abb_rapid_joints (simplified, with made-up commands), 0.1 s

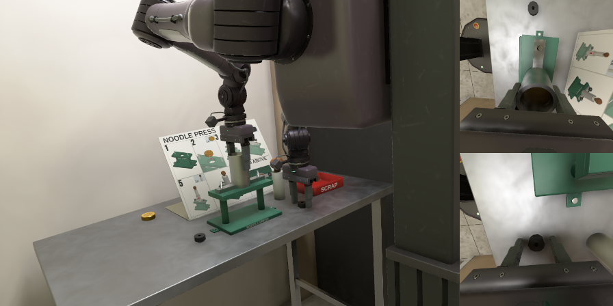R joints 80 43 -118 103 -57 -15 58, 400 -195 20, 0 0 -100, 100 -1 0, 50. L joints 104 5 -116 87 -66 14 82, 470 -18 176, 0 0 -100, 100 -1 0, 58. Torso joints 804. Base. Camera -364 579 421, 81 -55 -20, -58 -81 -11
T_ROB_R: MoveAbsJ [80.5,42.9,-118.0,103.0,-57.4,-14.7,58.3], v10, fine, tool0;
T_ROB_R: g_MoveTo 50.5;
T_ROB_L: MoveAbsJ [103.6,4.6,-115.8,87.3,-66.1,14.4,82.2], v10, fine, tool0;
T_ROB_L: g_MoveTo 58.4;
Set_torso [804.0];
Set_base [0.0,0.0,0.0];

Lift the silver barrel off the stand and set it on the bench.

T_ROB_R: MoveAbsJ [81.2,43.5,-117.6,104.1,-58.3,-14.5,58.8], v50, fine, tool0;
T_ROB_L: MoveAbsJ [104.2,4.9,-115.4,87.8,-66.6,14.7,82.4], v30, fine, tool0;
T_ROB_L: g_MoveTo 40.1;
Set_base [0.0,-0.1,0.0];
